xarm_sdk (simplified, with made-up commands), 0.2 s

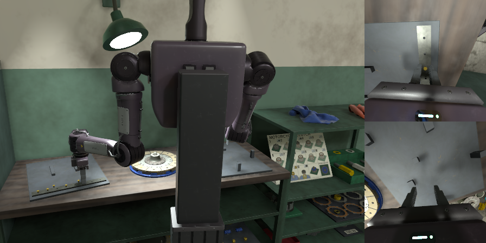R 537 -235 127, 0 0 -100, -14 -99 0, 45. L 319 459 34, 0 0 -100, -96 -29 0, 19. Base. Camera -927 139 689, 95 -10 -29, -9 -100 3
right.set_servo_cartesian([537.0, -234.6, 127.0, 179.8, 0.1, -8.1])
right.set_gripper_position(348)
left.set_servo_cartesian([319.0, 459.2, 34.0, 179.9, -0.3, -73.3])
left.set_gripper_position(147)
base.move(0.0, 0.0, 0.0)

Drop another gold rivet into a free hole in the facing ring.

right.set_servo_cartesian([536.9, -234.6, 127.0, 179.9, 0.1, -8.1])
left.set_servo_cartesian([318.6, 458.8, 31.5, 180.1, -0.2, -73.3])
